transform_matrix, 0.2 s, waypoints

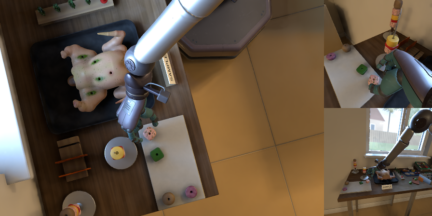R 648 241 73, -1 53 -85, 100 2 0, 29, tips 15 16 124, 15 77 125, 6 43 74, -10 40 66, -22 39 60. Camera 667 311 1333, -7 -7 -99, -69 72 0
matrix: -0.014 1.000 -0.007 0.648 0.850 0.016 0.527 0.241 0.527 0.002 -0.850 0.073; gripper: 0.029; thumb: 0.015 0.016 0.124; index: 0.015 0.077 0.125; middle: 0.006 0.043 0.074; ring: -0.010 0.040 0.066; little: -0.022 0.039 0.060

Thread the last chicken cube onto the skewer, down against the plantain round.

matrix: -0.024 1.000 -0.011 0.648 0.850 0.026 0.526 0.241 0.526 0.003 -0.850 0.072; thumb: 0.015 0.017 0.124; ring: -0.010 0.041 0.066; little: -0.021 0.039 0.060
